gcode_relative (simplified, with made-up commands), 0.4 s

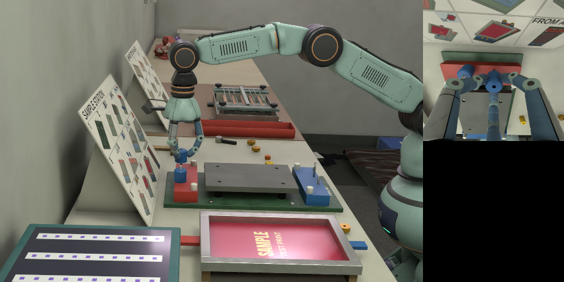R 632 75 97, -1 0 -100, -47 -88 0, 25, tips 0 -20 146, 19 11 146, -17 10 146. Base. Camera 628 1444 561, -5 -95 -30, -100 4 5

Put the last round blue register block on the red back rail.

G91 G1 X-0.8 Y0.2 Z-25.7 A0.0 B0.0 C0.0 S10.8
M100 (thumb) 0.0 -14.4 7.3
M100 (index) 17.2 9.1 10.3
M100 (middle) -17.2 9.9 11.3
